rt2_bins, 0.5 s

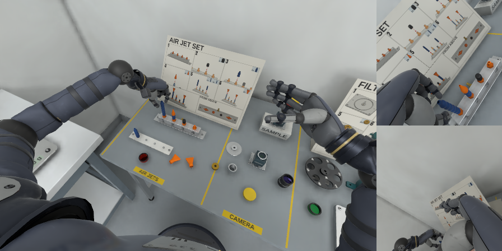R 430 -86 1225, 8 100 -3, 100 -8 -6, 96, tips 15 -12 123, 21 106 124, 4 106 125, -13 107 122, -28 104 102. L 568 259 979, 2 -3 -100, -83 56 -3, 15, tips 14 -26 124, 15 -67 125, 6 -44 66, -10 -42 59, -22 -40 54. Base. Head 16 54. Camera 121 20 1502, 56 16 -81, 27 -96 0

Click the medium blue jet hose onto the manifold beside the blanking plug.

0 128 128 128 128 128 128 0 128 128 128 128 128 128 128 128 128 128 128 128 128 128 128 92 152 146 130 129 128 212 129 128 128 128 128 128 128 128 131 128 129 130 128 128 130 128 128 128 128 128
